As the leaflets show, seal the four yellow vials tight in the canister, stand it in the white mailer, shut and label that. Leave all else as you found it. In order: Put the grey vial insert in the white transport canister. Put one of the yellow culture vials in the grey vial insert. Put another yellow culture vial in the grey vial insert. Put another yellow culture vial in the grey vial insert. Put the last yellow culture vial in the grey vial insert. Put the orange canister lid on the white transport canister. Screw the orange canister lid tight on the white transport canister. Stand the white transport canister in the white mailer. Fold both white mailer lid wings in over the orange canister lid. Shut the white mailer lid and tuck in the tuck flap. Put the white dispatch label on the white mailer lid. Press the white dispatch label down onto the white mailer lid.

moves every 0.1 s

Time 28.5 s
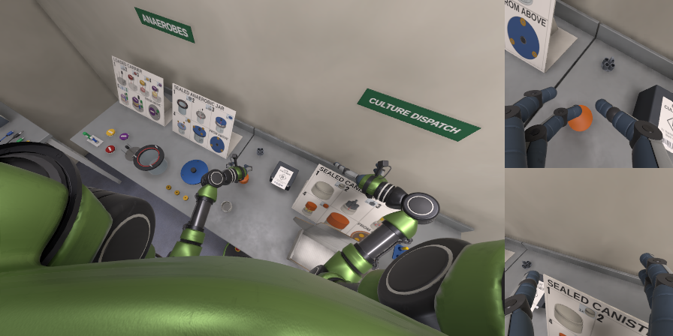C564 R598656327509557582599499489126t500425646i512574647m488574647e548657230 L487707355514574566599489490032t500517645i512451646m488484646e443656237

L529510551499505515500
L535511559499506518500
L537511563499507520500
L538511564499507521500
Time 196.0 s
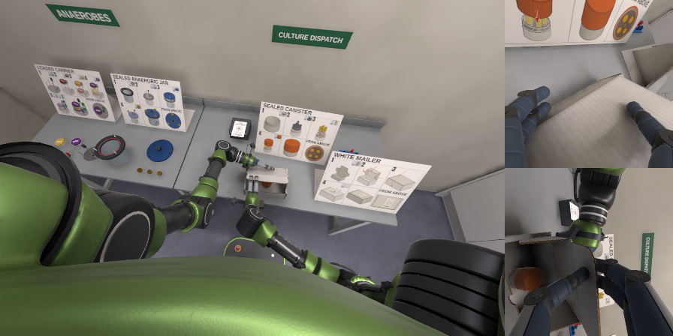C564 R501688326507521598501402521000t500493644i512508646m488508646e568657226 L514717360569572512564449443100t500559645i512442647m488442647e452653284

R500515492518500499500
R500518492520500499500
R500520493520500499500
R499522494521499499500
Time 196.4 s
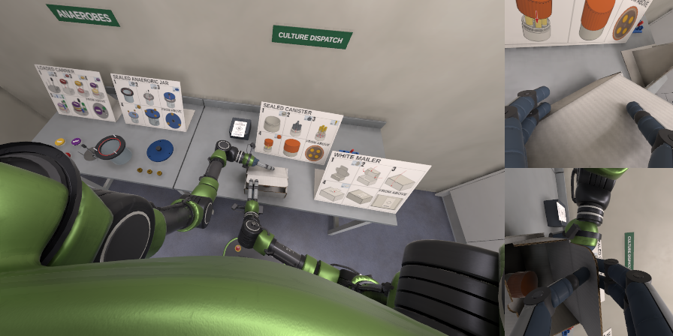C564 R501693324507500600500400500000t500493644i512509646m488508647e570656227 L514717360569572512564449443100t500559645i512442647m488442647e452653285

R499523495521499498500 Lm500500499
R499524497519499499500t500513494i500484493m500484493
R499525499517500499500
R500525502515500499500t500511495i500482492m500482491
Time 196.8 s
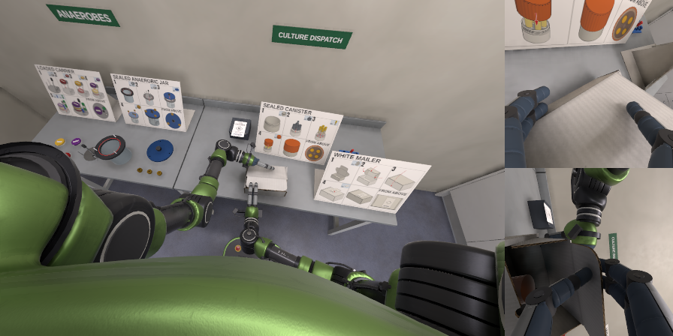C564 R501699323507480598498402480000t500497642i512511647m488510647e567657229 L514717361569572512563449442102t500559645i512442647m488438645e452653286

R500524504512500499500 Lm500504501
R501522507510499499500 Lm500506502
R501521509507499500500t500508497i500481491m500480490 Lm500508502
R501518510504500500500 Lm500509502
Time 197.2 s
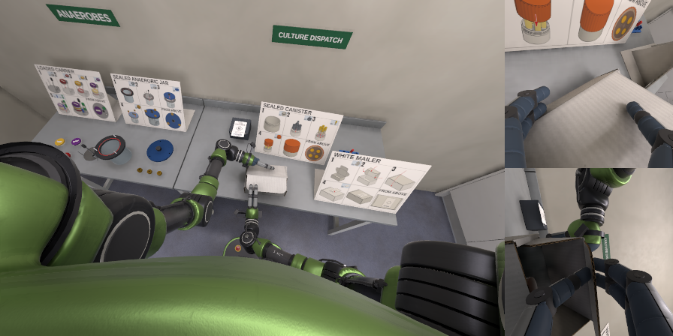C564 R501705324506470595498405470000t500496643i512510647m488510647e561658232 L514717361569571512563449441102t500559645i512442647m488437645e452653286

R501516510502500500500 Lm500510502
R502513510 Lm500510502
R502511510t500512494i500484493m500482492 Lm500510502
R502509509499501500500 Lm500510502
